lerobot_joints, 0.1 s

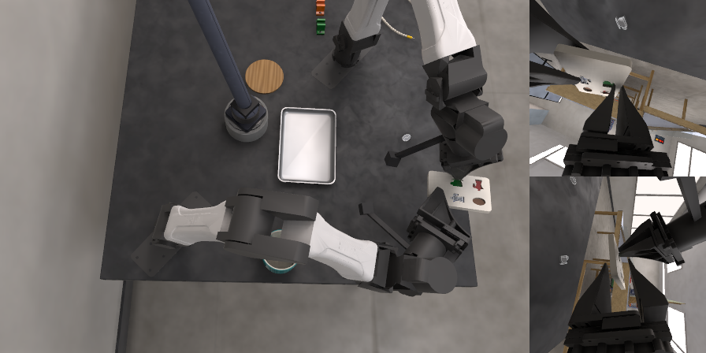R joints 29 39 99 -31 30 63, 422 94 116, -1 99 -14, -23 13 96, 34. L joints 27 1 111 34 116 54, 427 163 117, 65 17 -74, -49 84 -24, 9. Camera 317 -287 927, -20 22 -95, 74 67 0
{"right_j1.pos": 29.2, "right_j2.pos": 38.5, "right_j3.pos": 99.1, "right_j4.pos": -31.4, "right_j5.pos": 29.9, "right_j6.pos": 62.8, "right_grip.pos": 46, "left_j1.pos": 26.9, "left_j2.pos": 1.2, "left_j3.pos": 110.8, "left_j4.pos": 34.0, "left_j5.pos": 116.5, "left_j6.pos": 54.1, "left_grip.pos": 13}

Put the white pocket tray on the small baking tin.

{"right_j1.pos": 28.9, "right_j2.pos": 38.4, "right_j3.pos": 99.6, "right_j4.pos": -31.4, "right_j5.pos": 29.2, "right_j6.pos": 62.5, "right_grip.pos": 46, "left_j1.pos": 26.9, "left_j2.pos": 1.2, "left_j3.pos": 110.9, "left_j4.pos": 34.0, "left_j5.pos": 116.5, "left_j6.pos": 54.1, "left_grip.pos": 0}
